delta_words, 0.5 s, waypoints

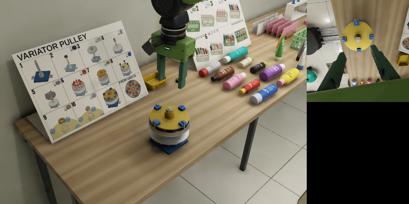R 51 466 759, 0 100 0, -78 0 62, 60. Base. Camera 1495, 0 58 82, 100 0 0

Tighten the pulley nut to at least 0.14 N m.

done
